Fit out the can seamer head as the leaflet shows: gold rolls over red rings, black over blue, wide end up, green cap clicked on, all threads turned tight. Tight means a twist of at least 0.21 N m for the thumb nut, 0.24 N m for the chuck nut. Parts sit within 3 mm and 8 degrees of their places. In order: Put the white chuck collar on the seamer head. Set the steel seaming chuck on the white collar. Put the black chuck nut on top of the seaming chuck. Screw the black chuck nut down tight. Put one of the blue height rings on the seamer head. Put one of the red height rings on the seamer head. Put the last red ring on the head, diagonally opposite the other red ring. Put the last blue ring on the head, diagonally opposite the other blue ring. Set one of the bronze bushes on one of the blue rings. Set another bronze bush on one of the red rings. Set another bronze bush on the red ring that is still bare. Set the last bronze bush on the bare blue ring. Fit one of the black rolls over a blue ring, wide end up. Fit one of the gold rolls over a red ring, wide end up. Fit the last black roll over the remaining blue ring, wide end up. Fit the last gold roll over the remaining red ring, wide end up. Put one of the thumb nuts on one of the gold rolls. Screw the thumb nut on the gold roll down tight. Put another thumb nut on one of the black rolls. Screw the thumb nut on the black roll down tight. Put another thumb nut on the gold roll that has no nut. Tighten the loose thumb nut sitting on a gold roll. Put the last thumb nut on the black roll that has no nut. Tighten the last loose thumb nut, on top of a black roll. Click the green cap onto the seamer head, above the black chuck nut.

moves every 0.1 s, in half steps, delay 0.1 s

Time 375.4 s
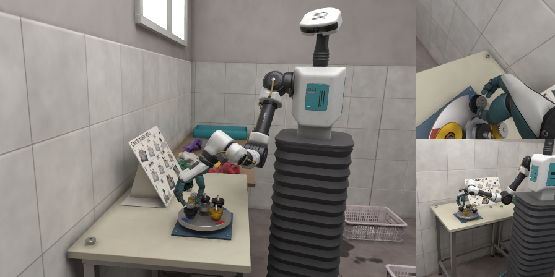C511 R487604503500600501410500457033t515523625i524571625m506571625r490542557l478542551e548581580

R503494500497382500500r500499506l500499504
R503496500499386498500m501500500
R503496500499390498500l501498504
R503494500499392498500r500500502
R503494500497396497500t500503500i500499500m500498500r500499503l501499503
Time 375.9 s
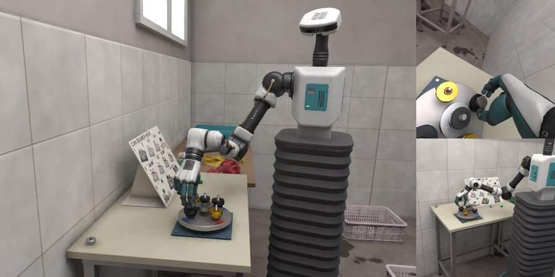C511 R487604503499600501480501402035t515522624i524571625m506572625r490541563l478540556e531576592

R501496502499394496500t500505500i500496500m500495500
R500500500500394497500t500505500m500495500
R500502500499400498500t500505500i500496500m500495500
R503502500499412498500t500504500i500496500m500499500
R503502500499424498500t500501500i500501501
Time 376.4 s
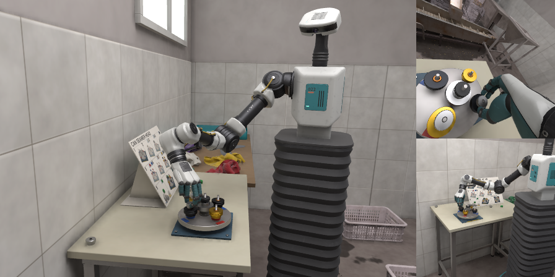C511 R487605503499600500565501424026t515526625i524568625m507567625r490540566l479539559e521563579

R504502502500430500500t500504499i500499500m500498499
R504500502500470500500t501508498i499497499m500495499r500500498l500500498
R504498502501524502500t501511497i499495498m500494498r500500497l501500497
R504498505501562502500t500512497
R504496505500578500500t500512497i499495499m499495498r500500497l501501497
